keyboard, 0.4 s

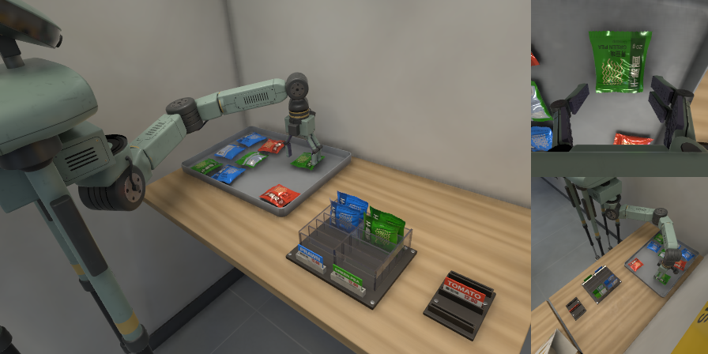R 56 572 1028, 0 100 0, 80 0 -59, 96. Base. Camera 1438, -7 53 85, 99 12 0

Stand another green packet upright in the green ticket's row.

> f19
